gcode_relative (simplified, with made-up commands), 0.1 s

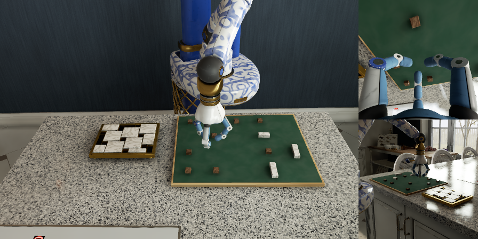R 491 -217 53, 1 0 -100, 93 38 1, 28, tips 0 -22 133, 19 11 133, -19 11 133. Base. Camera 1227 -547 694, -79 25 -56, 33 94 -5

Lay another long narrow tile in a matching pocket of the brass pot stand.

G91 G1 X8.3 Y22.6 Z0.1 A0.0 B-0.1 C-4.1 S28.1
